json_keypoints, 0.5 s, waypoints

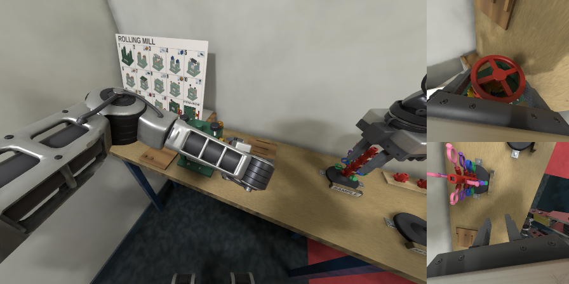R 337 -371 1012, 0 0 -100, -100 0 0, 31. L 453 -49 911, 76 22 -61, -64 29 -71, 101. Base. Camera 121 -2 1296, 72 -1 -70, -1 -100 0
{"right": {"points": [337.0, -371.3, 1131.7, 362.5, -371.0, 1011.7, 311.7, -371.2, 1011.6]}, "left": {"points": [361.3, -75.9, 983.3, 413.9, -31.8, 867.7, 492.1, -66.5, 953.7]}, "base": [0.0, 0.0, 0.000]}

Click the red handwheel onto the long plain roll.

{"right": {"points": [337.7, -370.2, 1131.8, 363.1, -370.1, 1011.8, 312.3, -370.3, 1011.8]}, "left": {"points": [359.0, -88.7, 980.4, 415.7, -42.8, 870.4, 486.3, -74.1, 948.7]}, "base": [0.0, 0.1, 0.000]}
